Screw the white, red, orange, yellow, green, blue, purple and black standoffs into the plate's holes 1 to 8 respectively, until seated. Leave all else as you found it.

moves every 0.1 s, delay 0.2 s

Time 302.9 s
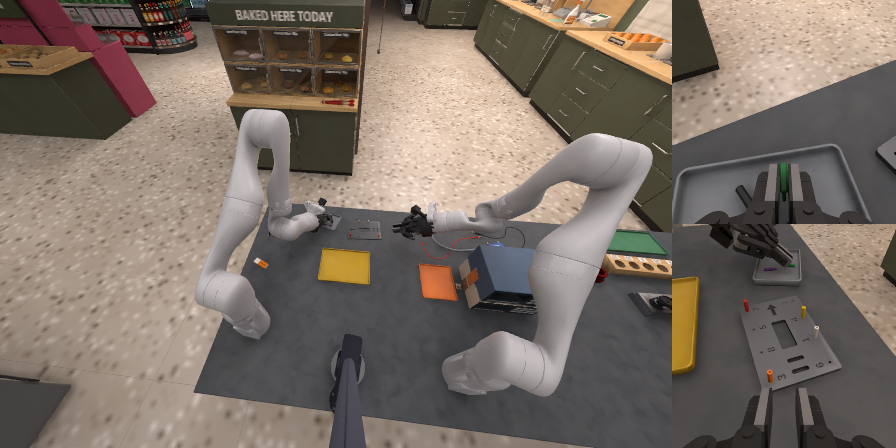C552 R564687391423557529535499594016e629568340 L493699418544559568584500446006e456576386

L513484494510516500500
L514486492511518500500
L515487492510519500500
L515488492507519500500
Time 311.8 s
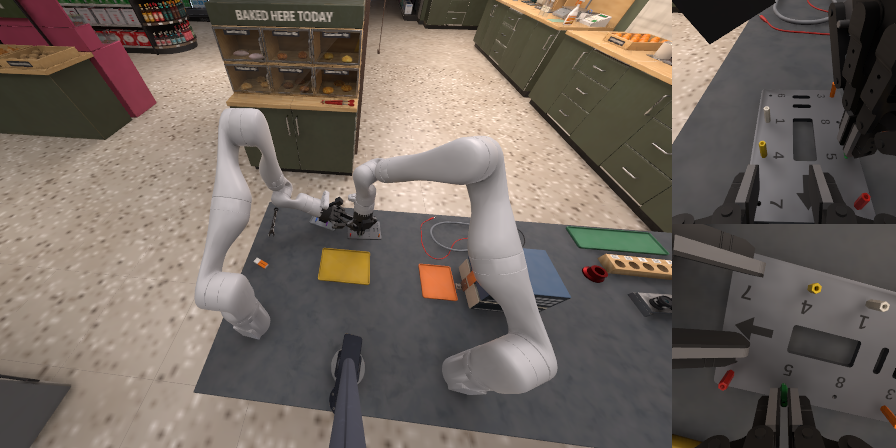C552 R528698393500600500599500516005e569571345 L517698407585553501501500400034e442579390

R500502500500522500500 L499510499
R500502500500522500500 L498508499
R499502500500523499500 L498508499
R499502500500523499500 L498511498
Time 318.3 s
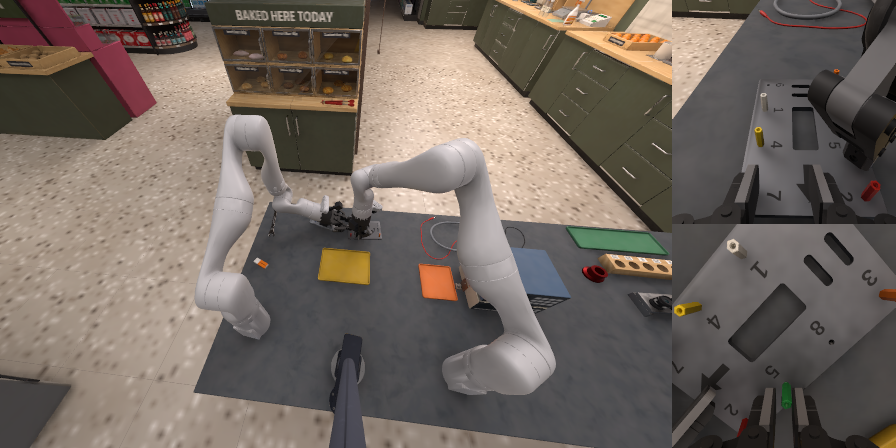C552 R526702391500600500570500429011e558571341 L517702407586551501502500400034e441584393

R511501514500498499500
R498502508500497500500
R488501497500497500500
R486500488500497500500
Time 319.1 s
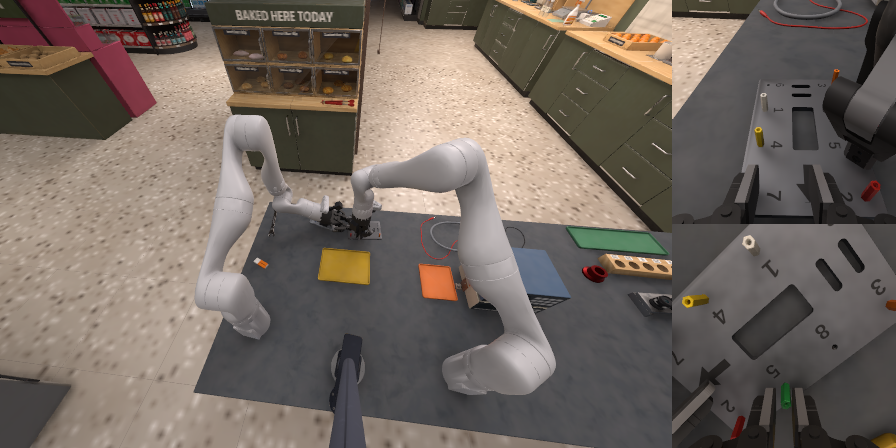C552 R526702391500600500576500436011e558571341 L517702407586551501502500400034e441584393

R509501514500498500500
R498501509500498500500
R489501496500497500500
R486500486500497500500
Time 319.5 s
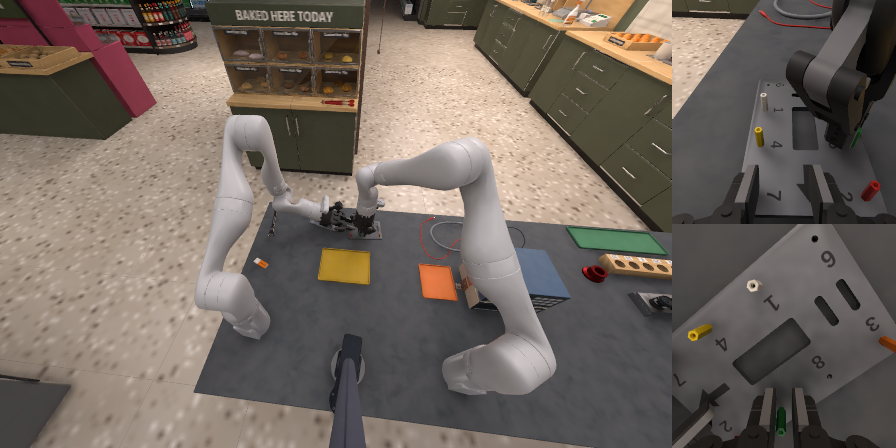C552 R530702395500600500579501439011e561571343 L517702407586551501502500400034e441584393

R493500485500497500500
R504500492500497500500
R510500505500497500500
R510500514500497500500
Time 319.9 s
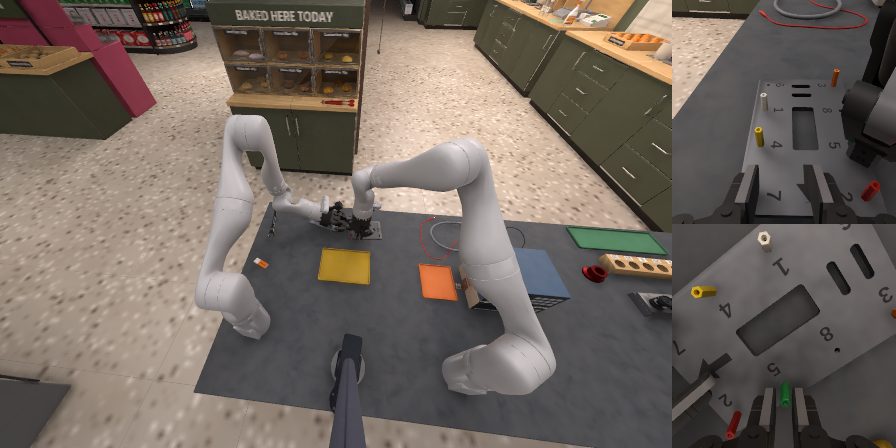C552 R527702391500600500582500443011e559570341 L517702407586551501502500400034e441584393

R508501512
hold
hold
hold
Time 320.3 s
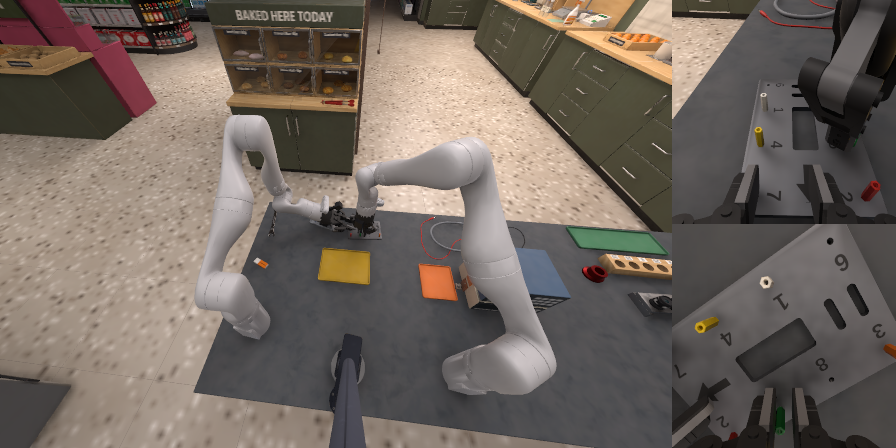C552 R530702395500600500584500445011e562571343 L517702407586551501502500400034e441584393

R498500503500499500500
R495501504500498500500
R491501495500497500500
R489501485
R495500484500497500500
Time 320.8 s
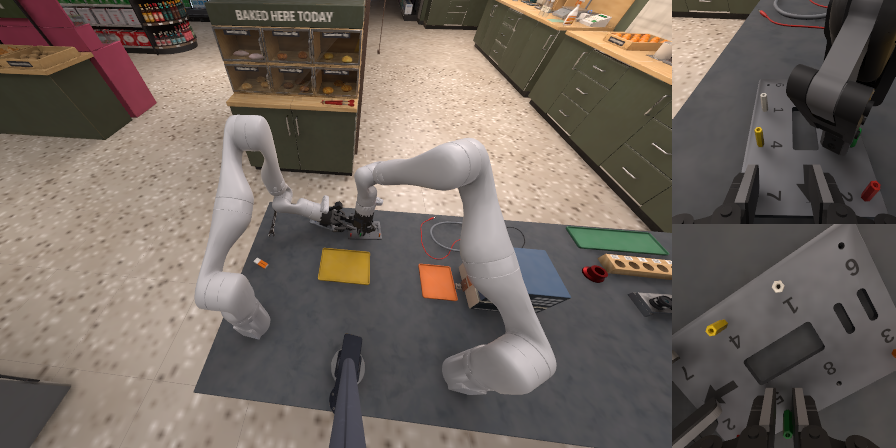C552 R529702396500600500585500447011e562572344 L517702407586551501502500400034e441584393

R505500492500497500500
R512500507500498500500
R513500515499498500500
R508500516500498500500
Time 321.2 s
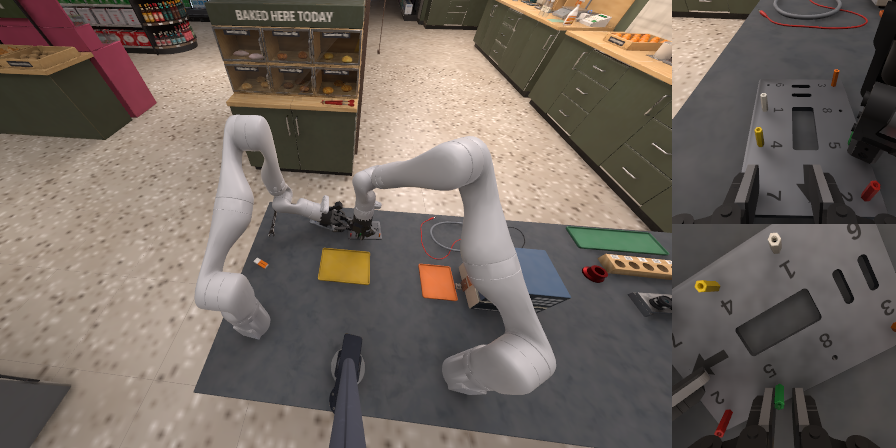C552 R528702391500600501587501451011e561570341 L517702407586551501502500400034e441584393

R497501507500498499500
R489501495500498499500
R488500484500497500500
R497500485500497500500e503493495
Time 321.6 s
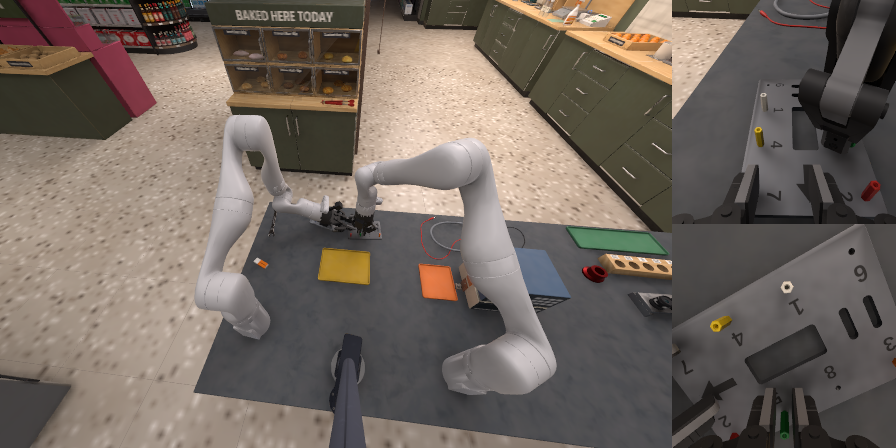C552 R529702395500600500588500453011e562572344 L517702407586551501502500400034e441584393

R506500492500497500500e508495499
R513500508500498500500
R511500516500498500500
R506501516500498500500
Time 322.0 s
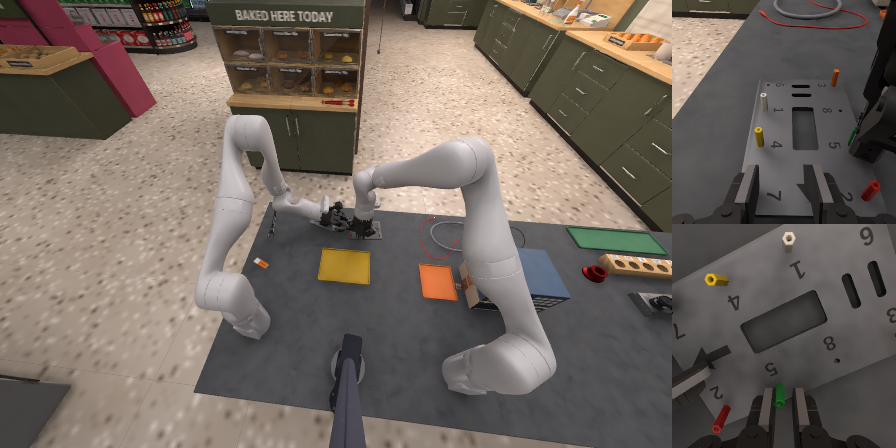C552 R528702391500600500591501458012e562570342 L517702407586551501502500400034e441584393

R497501508500498499500
R491501495500498499500
R490500484500497500500
R498500485500497500500
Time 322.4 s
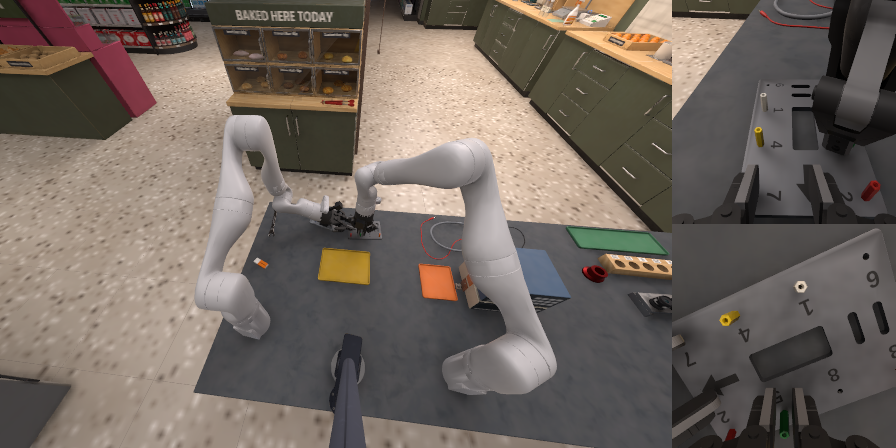C552 R529702396500600500592500461011e564572345 L518702407586551502502500400034e441584393

R506500493500498500500
R511500507500498500500
R510500517500498500500
R505500516500498499500
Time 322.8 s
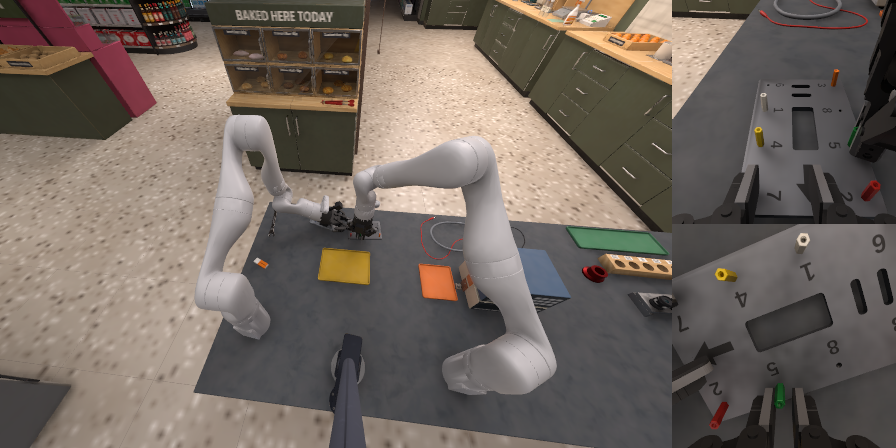C552 R528702391499600500594501465011e563570343 L517702407586551502502500400034e441584393

R496501508500498499500
R490501494500498500500
R492500483500497500500
R499500484500497500500
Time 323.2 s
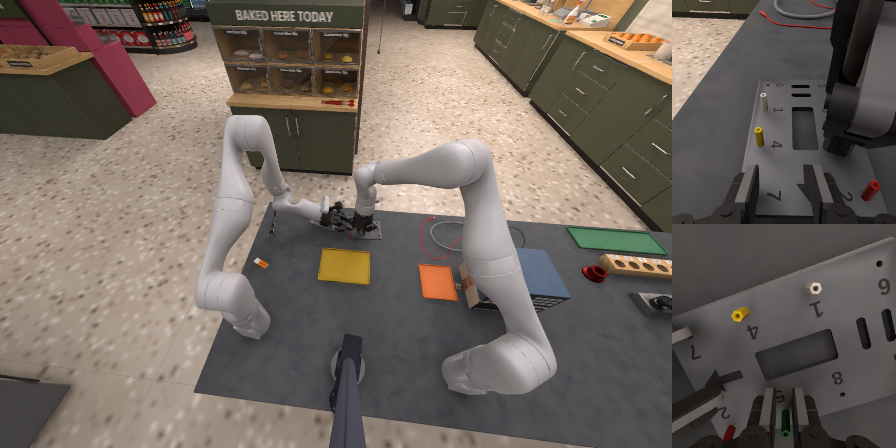C552 R528702396500600500595500468011e564573345 L517702407586551501502500400034e441584393

R507500493500498500500
R511500508500498500500
R509499518500498500500
R503500516500498500500
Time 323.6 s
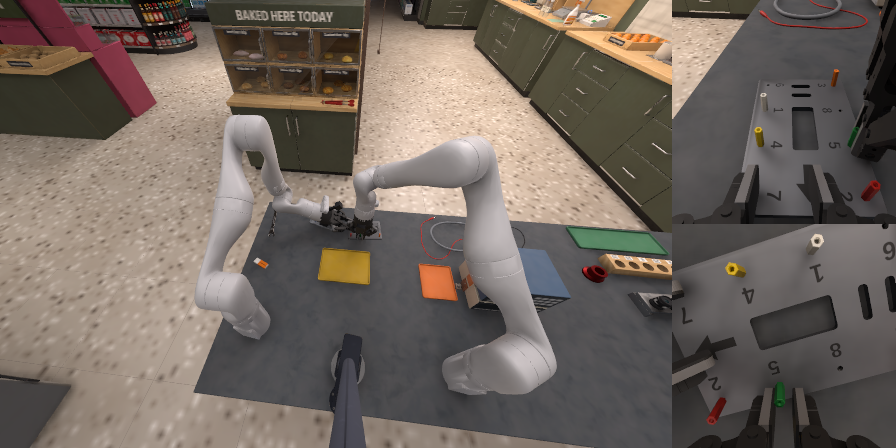C552 R528702391500600500596500472012e564570343 L517702407586551501502500400034e441584393

R496501508500498500500
R491501493499497500500
R493500482500497499500
R500500485501498500500
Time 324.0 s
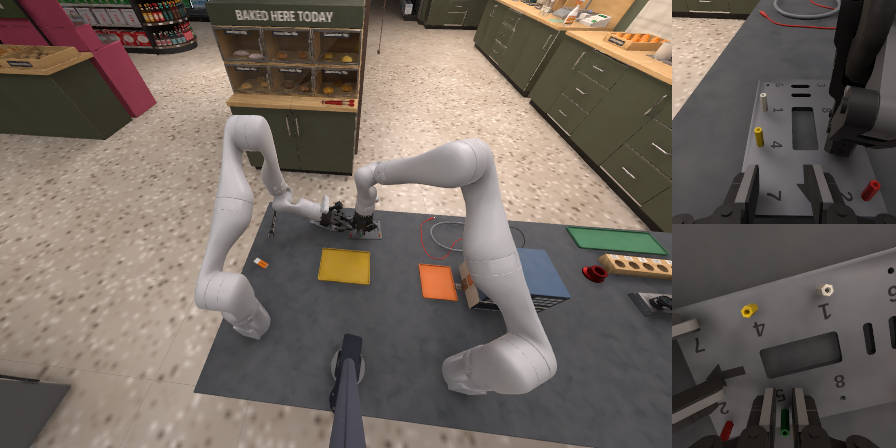C552 R528702396499600500597501475011e565573346 L518702407586551502502500400034e441584393

R507500495500498500500
R511500509500498500500
R507500518500498500500
R502501516499498500500
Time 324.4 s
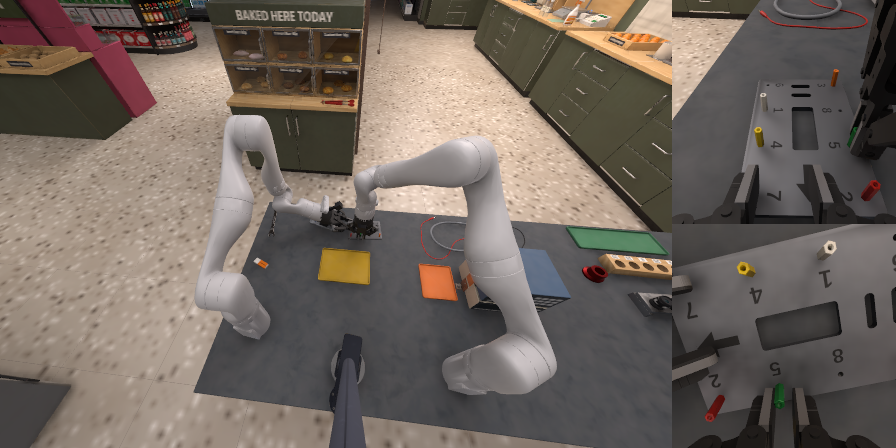C552 R529702391500600500598500479011e565570343 L518702407586551501502500400034e441584393

R495500507500498499500
R491501492500497499500
R494500482500497500500
R501500484500497500500
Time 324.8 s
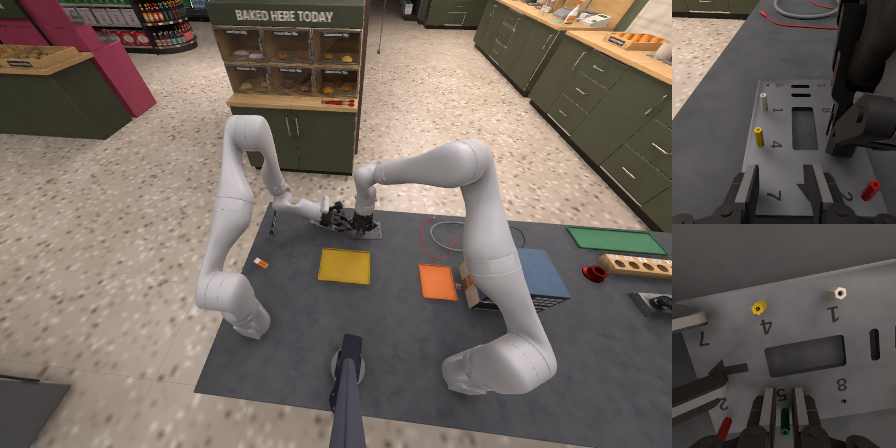C552 R528702395500600500599500483011e565573346 L518702407586551502502500400034e441584393

R508500495
R510500510500498500500
R506500519500498500500
R501500517500498500500
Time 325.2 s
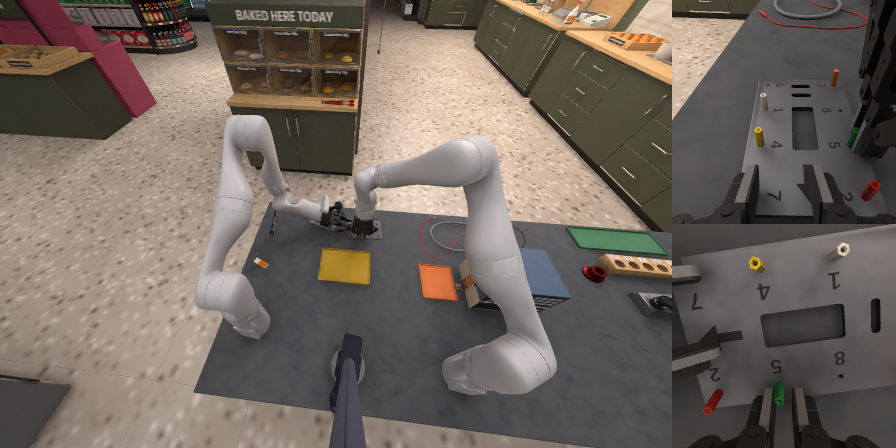C552 R529702391500600500599500487012e565570344 L518702407586551502502500400034e441584393

R494501505500498500500
R492501492500498500500
R494500481500497500500
R503500485500497500500
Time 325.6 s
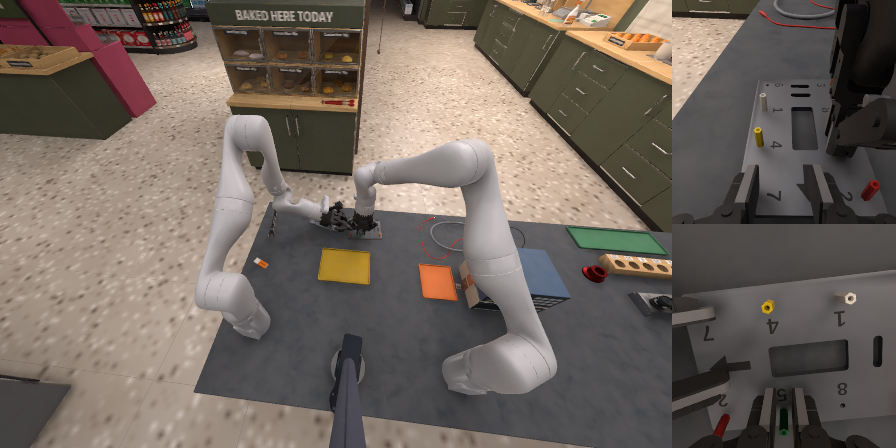C552 R528702395500600500600500490011e566573346 L518702407586551501502500400034e441584393

R508500495500497500500
R508500510500498500500
R502499518500498500500
R501500514
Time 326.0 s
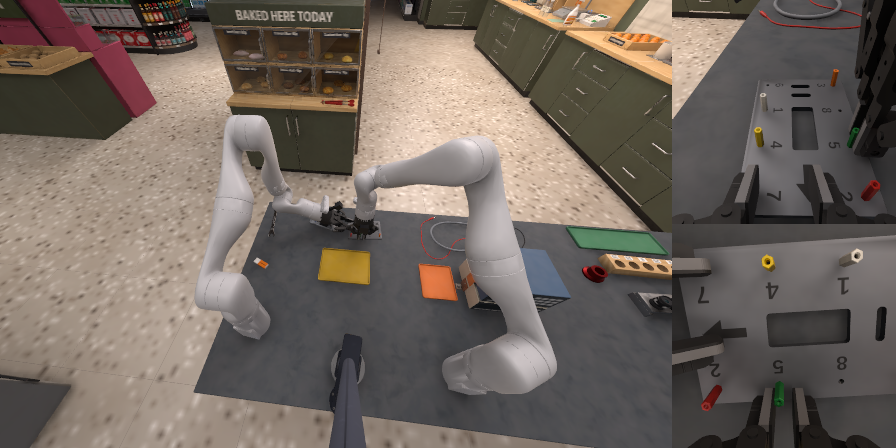C552 R529702391500600500600500495011e566570344 L518702407586551501502500400034e441584393

R501501506
hold
hold
R499499496500505500500
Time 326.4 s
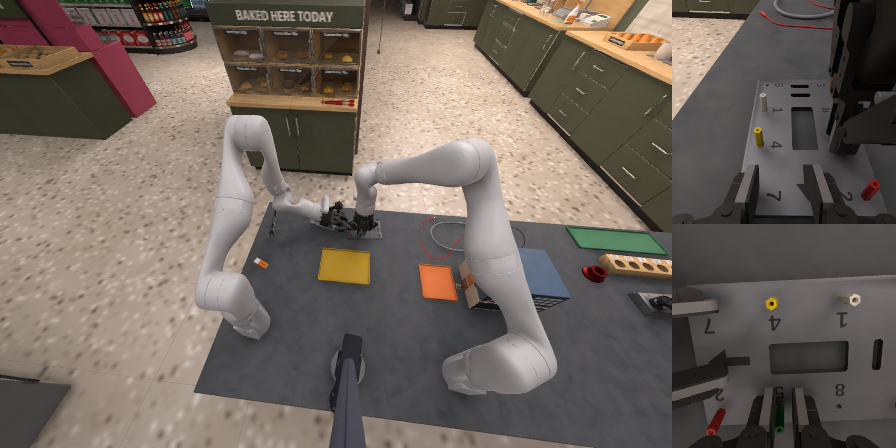C552 R529702396500600500600500496011e567573346 L518702407586551501502500400034e441584393

R499498493500509500489
R498498494500506500500
hold
hold
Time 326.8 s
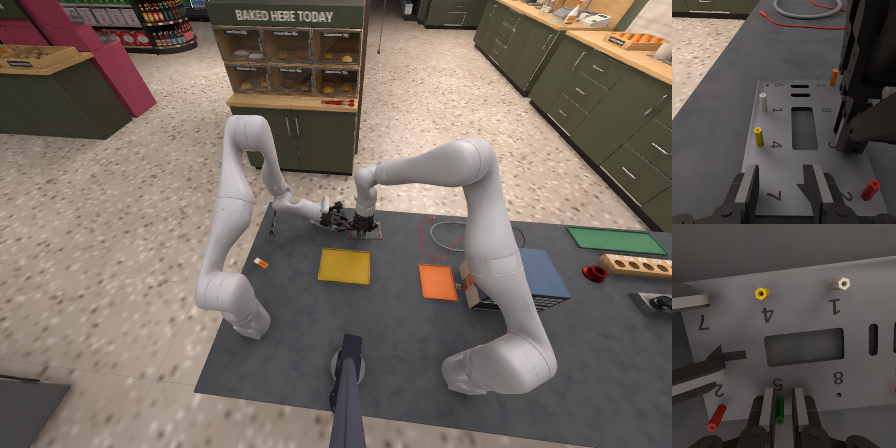C552 R529701394500600500599500488011e566572345 L518702407586551501502500400034e441584393

hold
hold
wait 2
R501500499500509500500
R501500499500517500500
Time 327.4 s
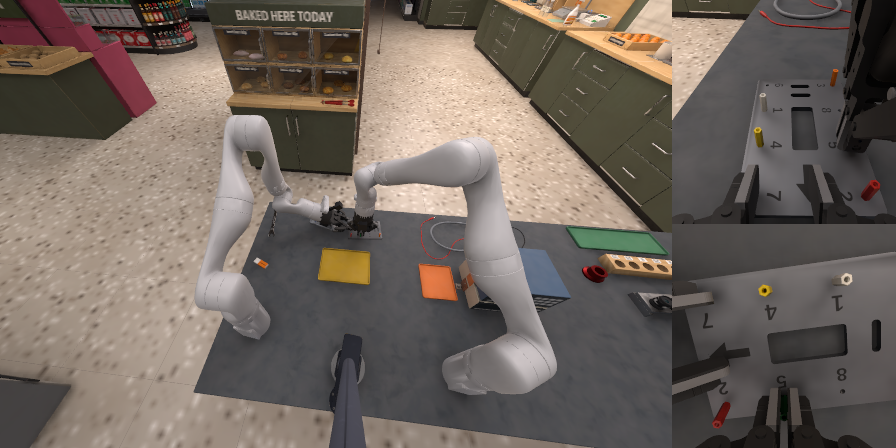C552 R529701394500600500599500488004e566571345 L518702407586551501502500400034e441584393

R501500499499519499500
R501500499499519499500e496501499
R501500499500520500500e496499498
R501500499500519500500
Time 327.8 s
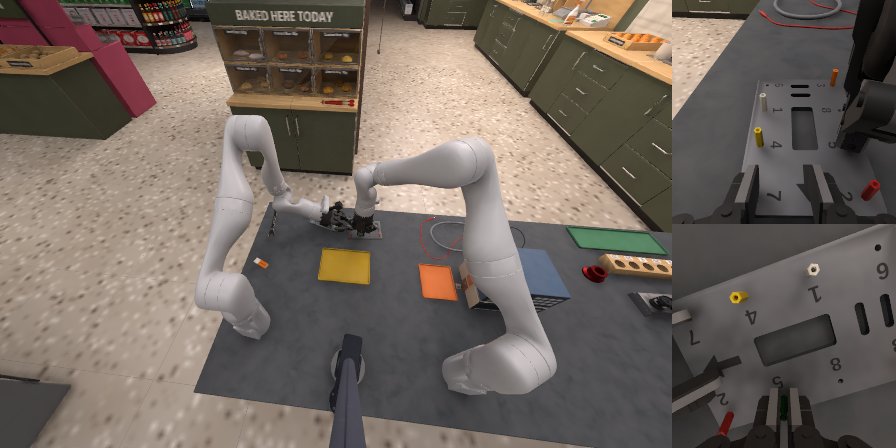C552 R529701394500600500594500465004e564571344 L518702407586551501502500400034e441584393

R501500500500512500500
hold
hold
R501500500499500499510
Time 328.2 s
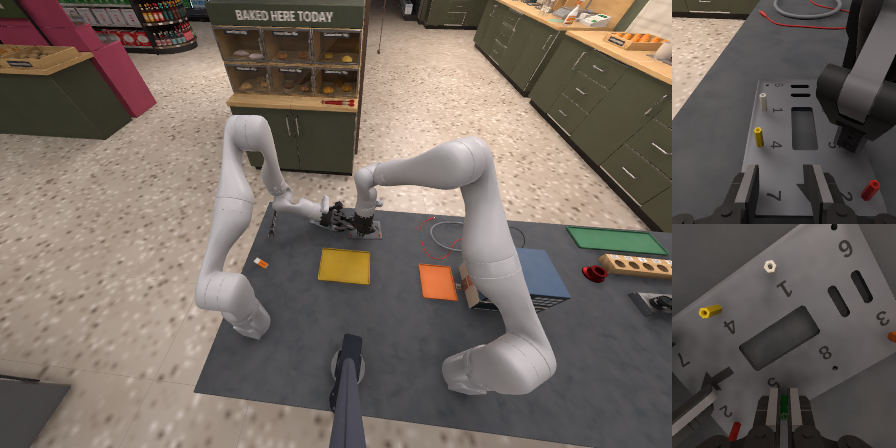C552 R529701394499600501584501445004e562571343 L518702407586551501502500400034e441584393

R501500500499500499508
hold
hold
hold
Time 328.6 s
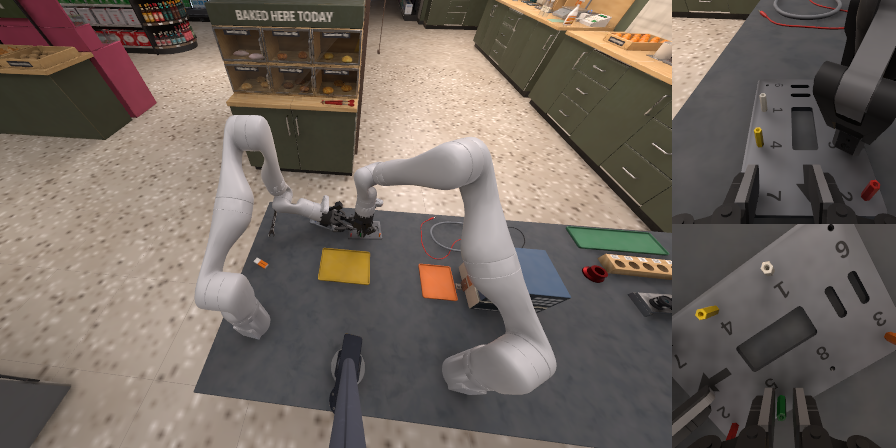C552 R529701394500600500584500446016e562571343 L518702407586551501502500400034e441584393

R499496500 L496511499
R499491500501500500500 L497508499
R501486500503497501500 L497501500
R504485499505493500503 L497492501500499503500
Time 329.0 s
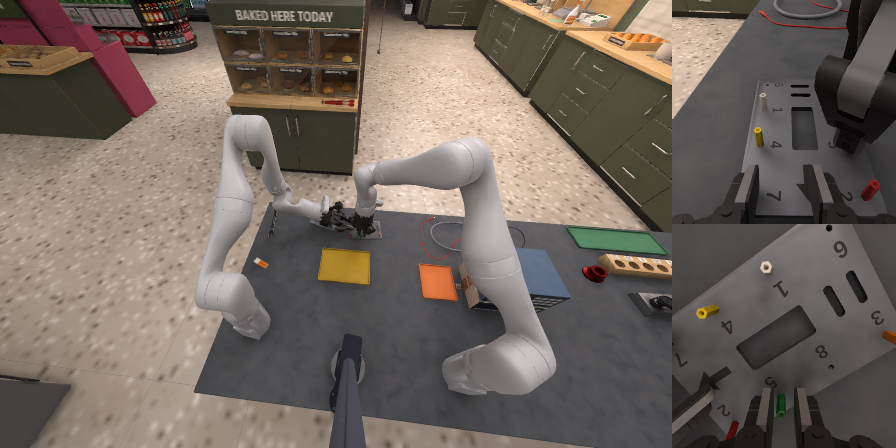C552 R529700394500600500584500445014e562571343 L518702407586551501502500400034e441584393

R508486500509488500500 L495483503499496503500
R509487499513483500500 L493477504499492504480
R513490499514481500500 L486484504498487507500
R513490499515479500500 L483488506498483507500
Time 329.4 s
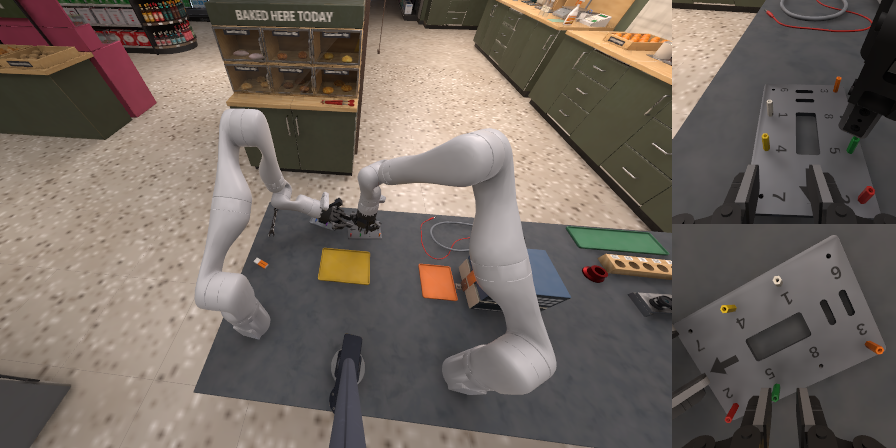C552 R531694393499599511591506458017e564564337 L516697408584554505506499400034e441578390

R514490499515478499500 L482493506498482507500e508475478
R513491498515478499500 L482495504499483506500
R515492498514478499500 L484496504501484505500
R514492498513478499500 L485498504502485505500
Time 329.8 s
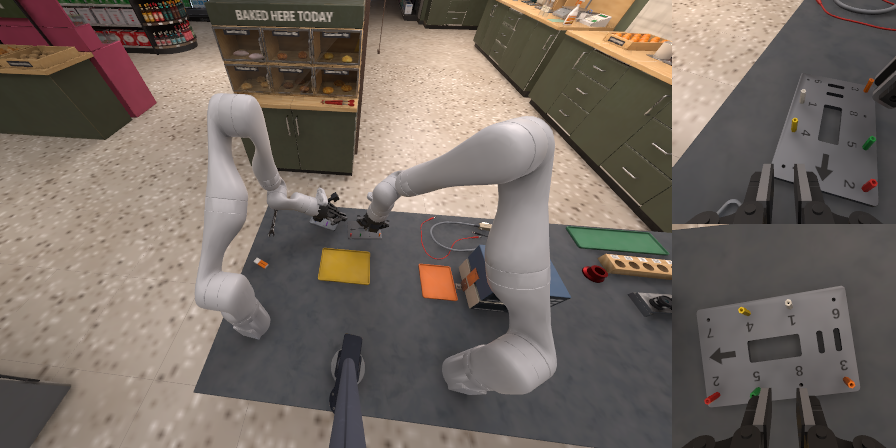C552 R537689393493595531599510492017e569554327 L509692410575563522531498405014e443566380

R514493499512477499500 L486498503502486504500
R515495498512476500500 L485499504502486503500
R516495499511476501500 L485500504502486503500
R515496499510477502500 L486500503502486503500
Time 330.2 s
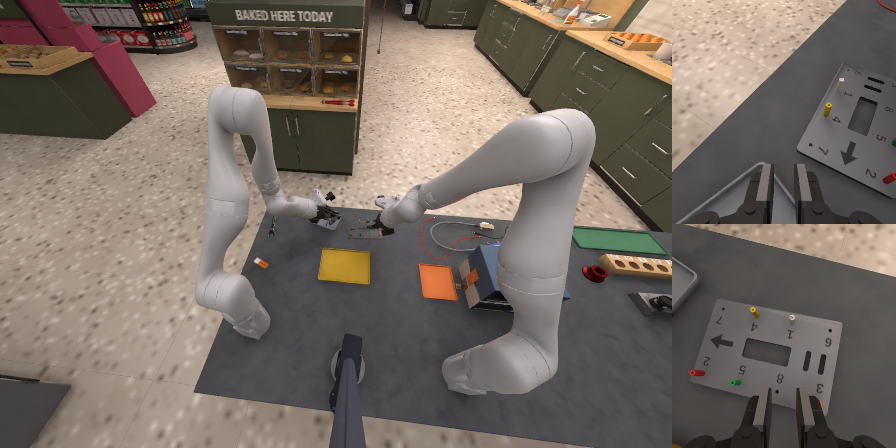C552 R543686392480587545596507528017e575548322 L501691412564566539551502414014e448560373

R515498499510478503500e538505513 L485501504501485503500
R515501498508480504500 L484502504501484502500
R514501499506482505500 L482503503501483502500
R513501500506484505500 L482505502499482501500
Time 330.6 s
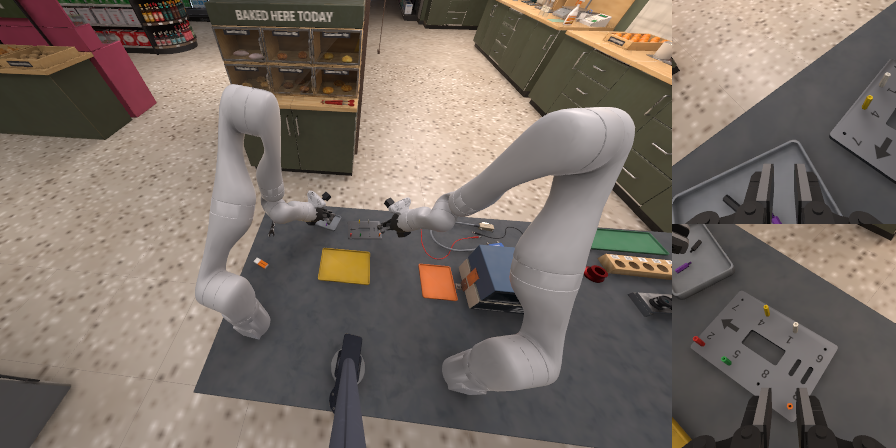C552 R550685392462579548580502560017e589548325 L495691413550568553569506428014e456558370

R513502500505485505500 L482505503498481500500
R512502501504486505500 L482506503497480500500
R514503502504487506500e533517513 L481507502496479499500
R514504500505486507500e529520515 L481508501496479498500
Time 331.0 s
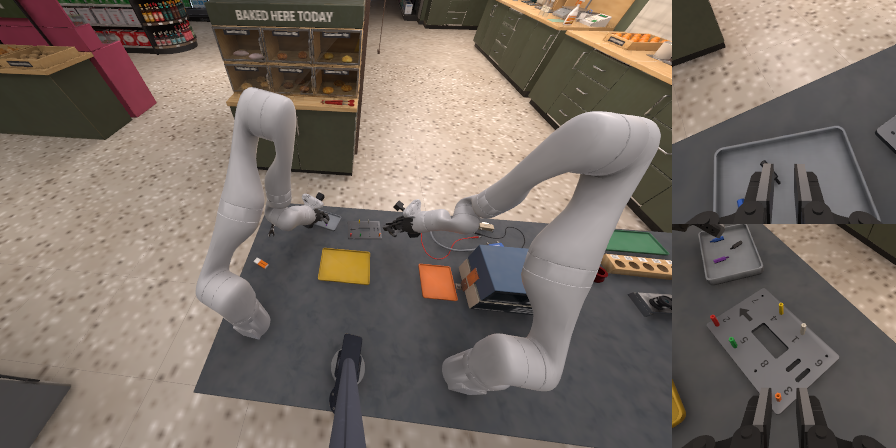C552 R555685391446572543563501578017e607553330 L486693414534570563586505449014e465559367

R517504501505486508500 L485507501496483499500
R516504501504486508500 L490505501497488499500
R514505501503489507500 L496501501499493499500
R509504500502492505500
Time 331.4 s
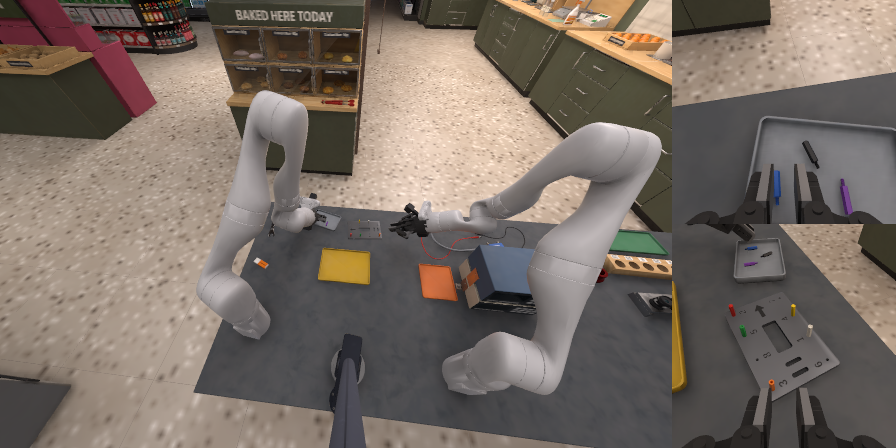C552 R561685391430562535545500589017e620560336 L479696415517573566597500474014e472560364

R505502500501495503500 L500500500
hold
R501501501
hold
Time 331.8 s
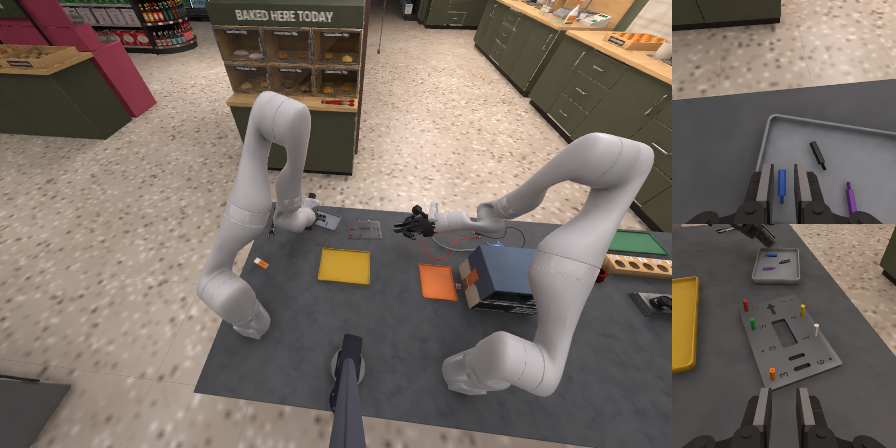C552 R565687391423557529535500594017e628568340 L478696415515573567598499479014e473560363

hold
hold
L500504501
L500508501500500501500
L499510500
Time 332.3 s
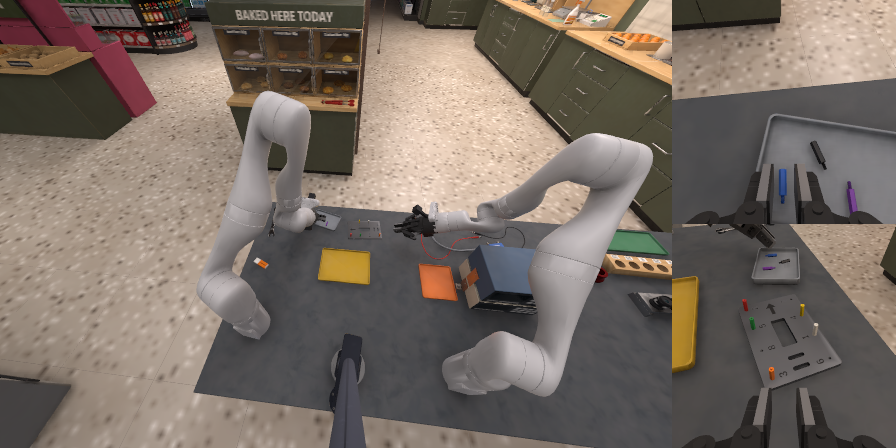C552 R565687391423557529535500594017e628568340 L478696415515573567598500478014e473560363

L500509500
L499508500
L500505500
L500502500
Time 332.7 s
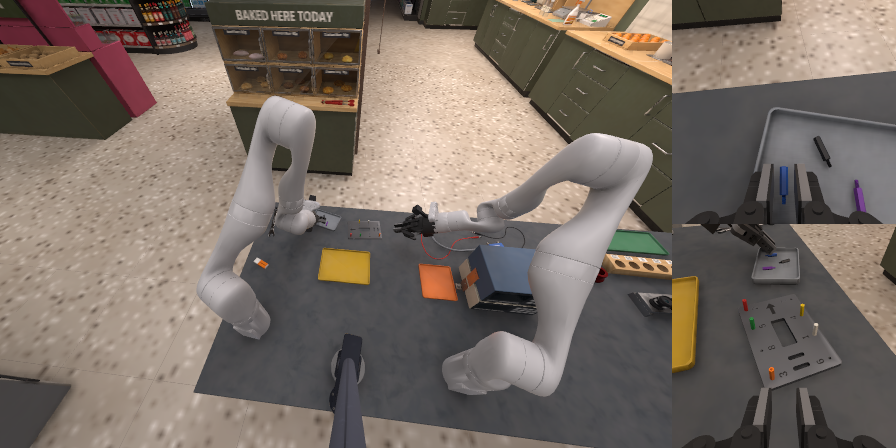C552 R565687391423557529535500594017e628568340 L478700415514573566598500478014e476564366

hold
hold
L500500500500500500486
hold
hold
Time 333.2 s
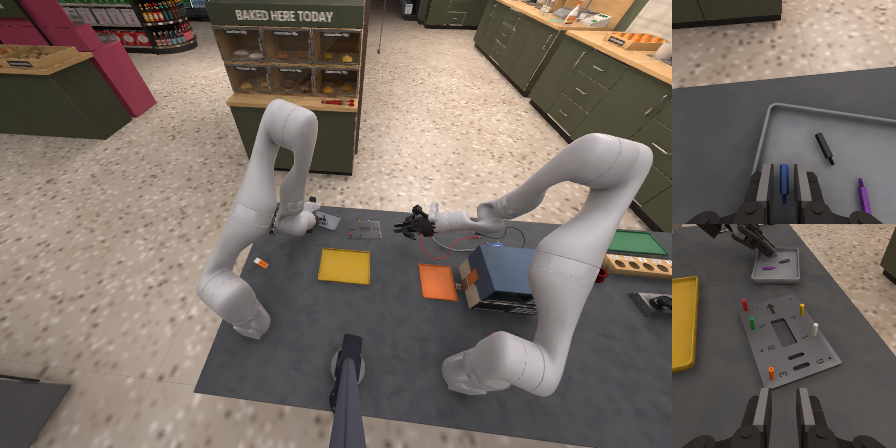C552 R565687391423557529535500594017e628568340 L478702415514573567598500478014e476565367

hold
hold
hold
L500497500
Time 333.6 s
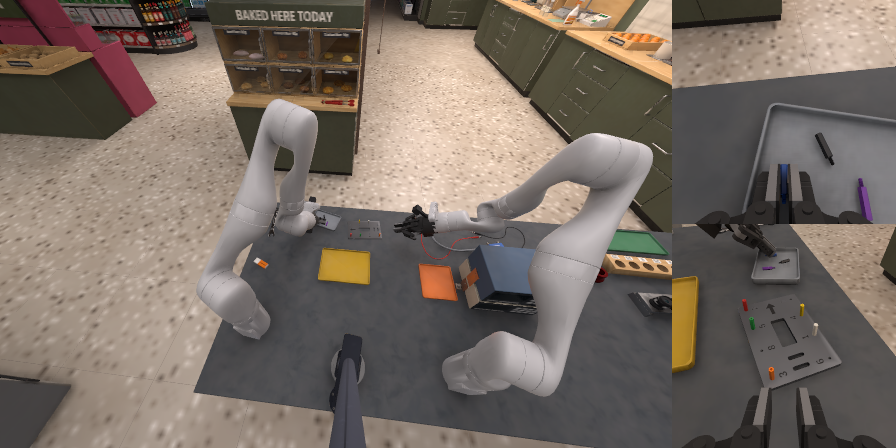C552 R565687391423557529535500594017e628568340 L478702415514573567598500478005e476565368

L500493500500500500509
L503487500500503500500
L507484500501506500500
L513484500502511500500
L519486499504517499500
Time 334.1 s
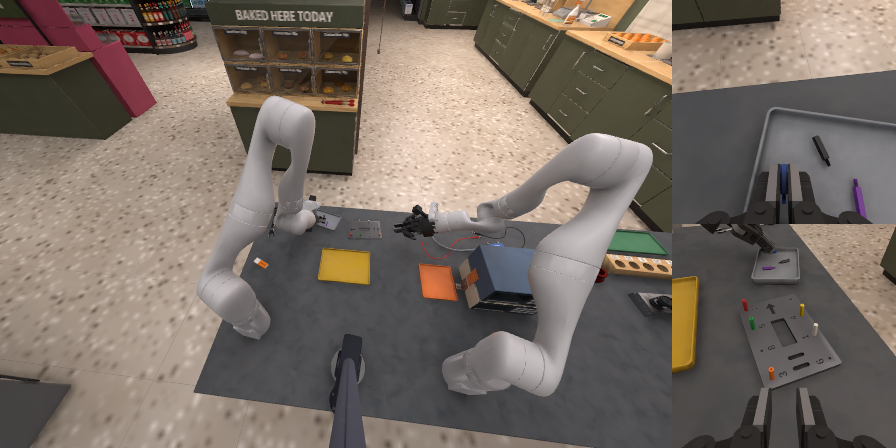C552 R565687391423557529535500594017e628568340 L478699415516573567597500477005e475562365

L523487499505521499500
L526488498506523498500e480500510
L527489498506522497500e480502512
L526490498505522497500e477503513
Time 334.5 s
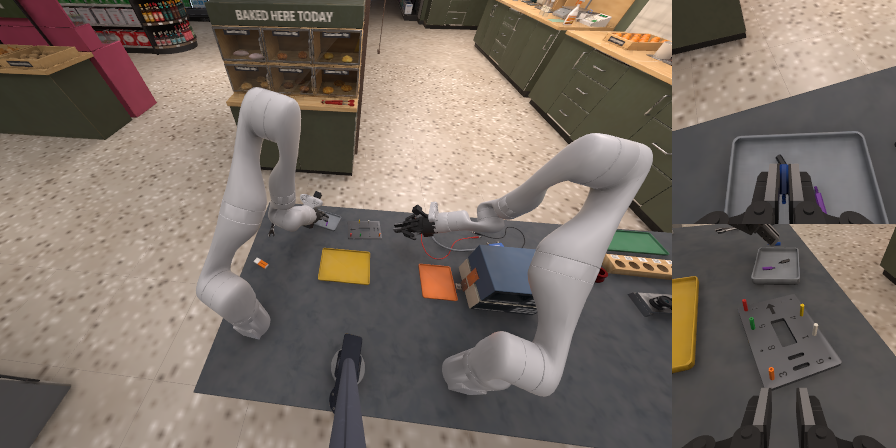C552 R565687391423557529535500594017e628568340 L486692415531570565589503455006e467558365

L526490498505521496500
L525490498504520495500
L525492498503519495500
L525492498502519495500
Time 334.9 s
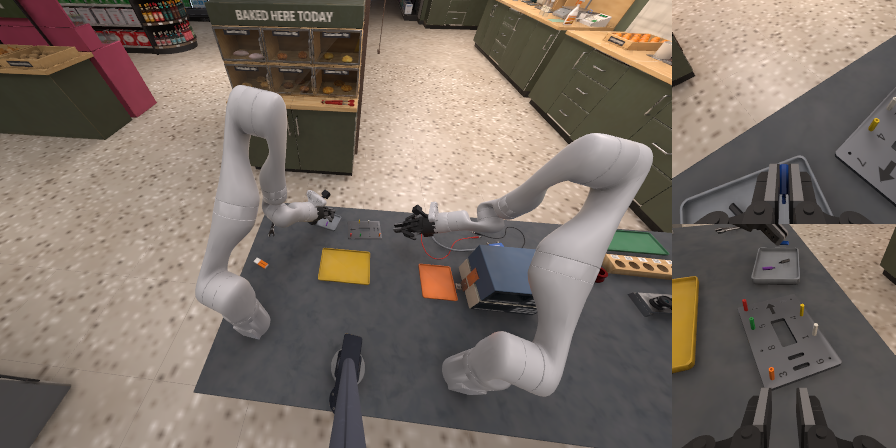C552 R565687391423557529535500594017e628568340 L498687414553562557570505429006e459559369

L524492497502518495500
L522493497501517495500
L522494497500517495500
R500499501501500500500 L522494497499517495500
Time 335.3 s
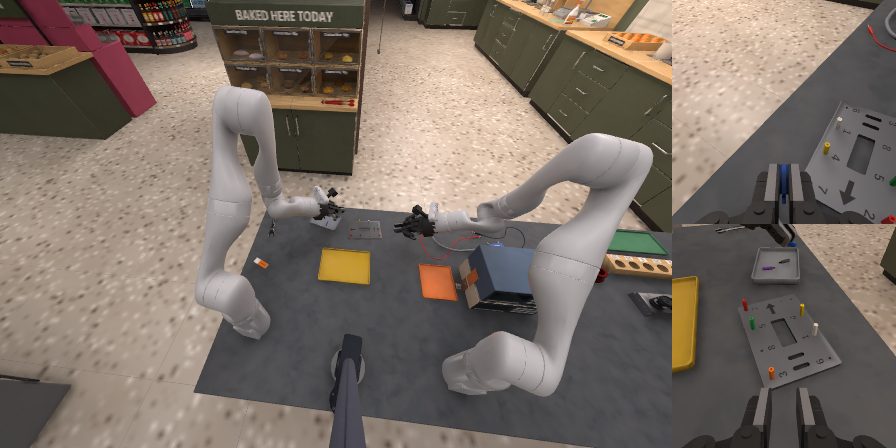C552 R565687391423557529535500594017e628568340 L509683413571556542548504413006e450560373

R499496506503498500500 L523494497499517494500
R498492513505496500500 L523495497499518494500
R490488520506492500500 L523495496499519495500e501516514
R482485525507490500500 L524495496499519495500
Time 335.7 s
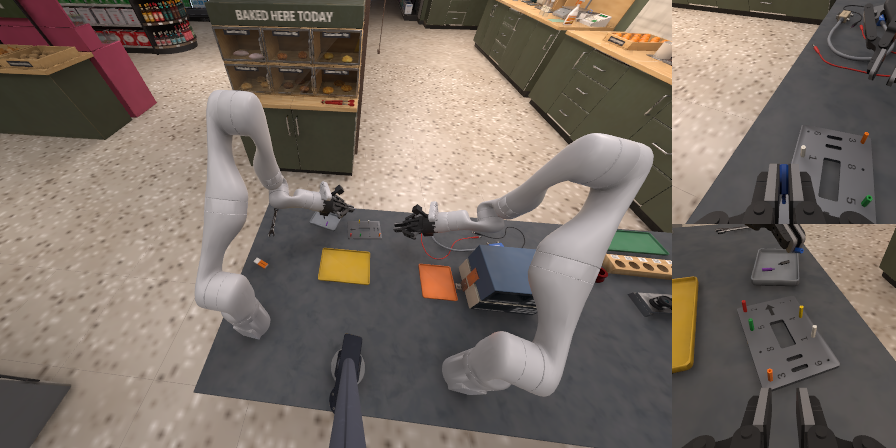C552 R565686392423556529534498594017e629568340 L518681412584550522525502403006e444564378

R472485524504491503500 L526495495499520494500
R466487520499494508500 L526495495499519493500
R469491513496497510500 L520496497499515494500
R481494508495500509500 L514498497499510495500
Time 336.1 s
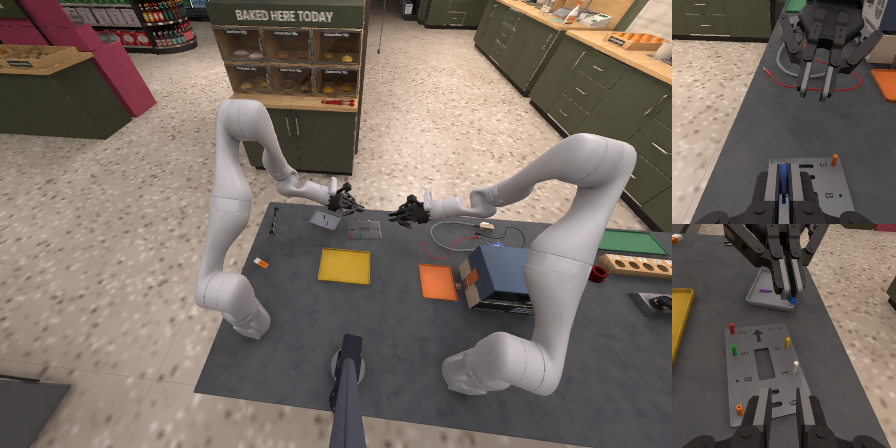C552 R558680402418553524522491597017e624570344 L529678410590543496496500400006e446571384

R490497504497501506500 L506499499500505497500
hold
hold
hold
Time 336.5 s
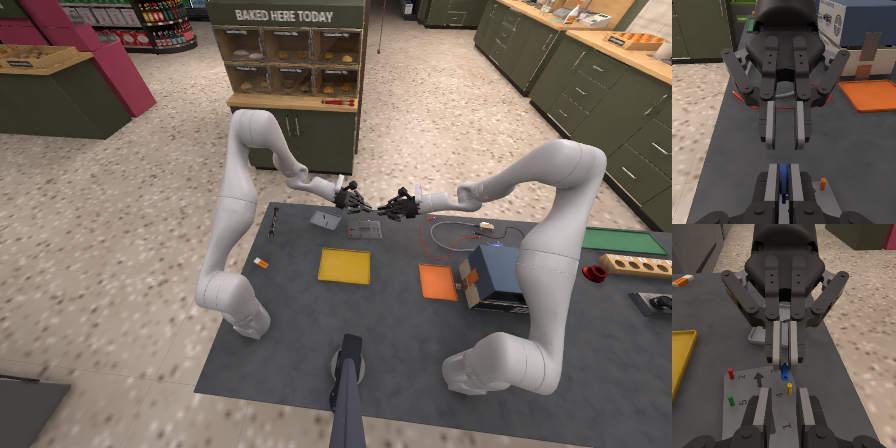C552 R547677406412544519520500598017e623576349 L535677409591537481479500402006e448579389

hold
hold
R497501501499500500500 L501500500500500500490
R493503502
R490504502
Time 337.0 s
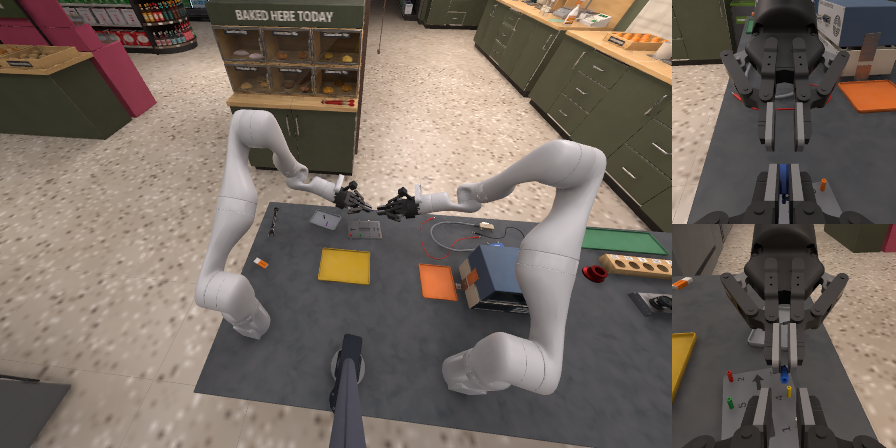C552 R547677406412543519521499598017e623576349 L535677409591537481479500402006e448579389

R491504502 L500500500
R493503502
R495502501
R498501501
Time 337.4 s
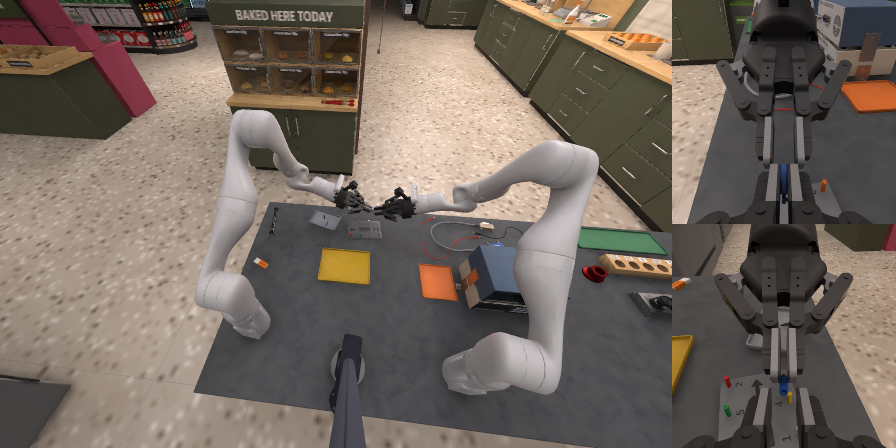C552 R544678407412543519521500598017e621577350 L536677409591537481479500402005e448579389

hold
R500500500500500500483
hold
R500500500
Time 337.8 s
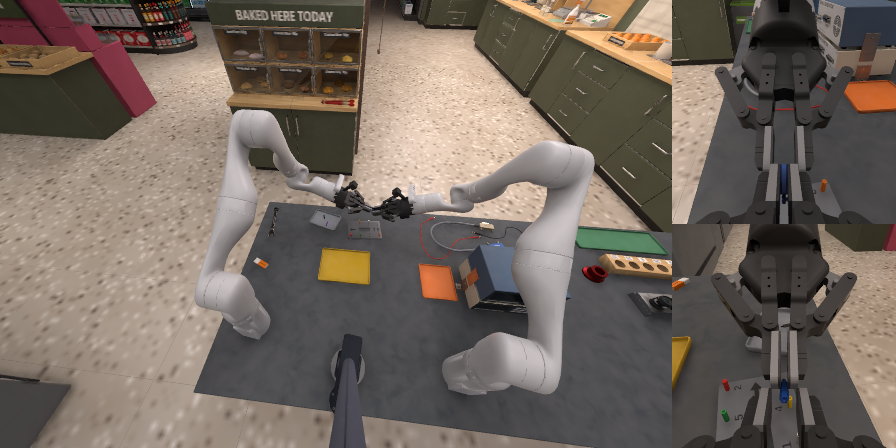C552 R543679407412543519521500598017e621578351 L536677409591537481479500402005e448579389

hold
hold
hold
L500500500500500500510
